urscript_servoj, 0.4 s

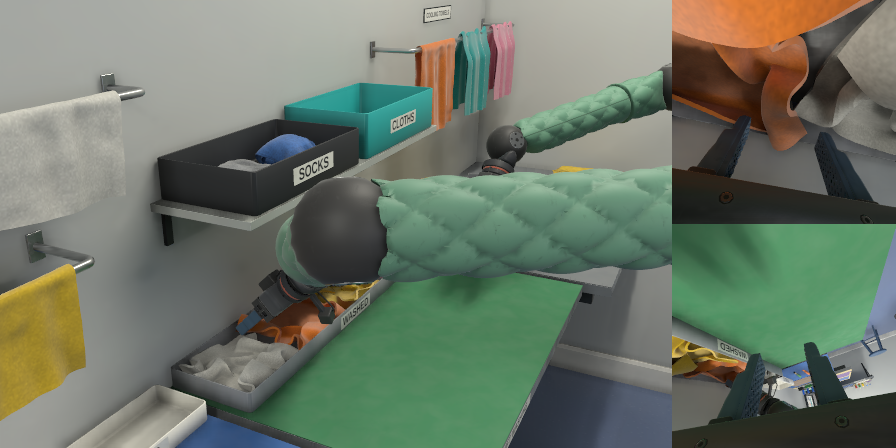R joints 89 70 -101 126 111 -44 -35, 613 -209 164, 5 69 -73, -98 18 10, 40. L joints 93 38 -118 99 35 -51 91, 925 180 52, 71 0 -71, 0 100 0, 64. Torso joints 655. Base. Camera 206 1148 684, 46 -82 -34, -88 -48 -1
servoj([1.5459, 1.2217, -1.7673, 2.1909, 1.9306, -0.7676, -0.6179]) # right
rq_move(163) # right
servoj([1.6234, 0.6667, -2.0660, 1.7216, 0.6178, -0.8852, 1.5836]) # left
rq_move(107) # left
set_torso([0.655])
set_base([0.000, 0.000, 0.0000])

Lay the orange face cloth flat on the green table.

servoj([1.5292, 1.2358, -1.7498, 2.1854, 1.9871, -0.7826, -0.7090]) # right
servoj([1.6154, 0.6596, -2.0635, 1.7025, 0.6174, -0.8753, 1.5791]) # left
set_torso([0.653])
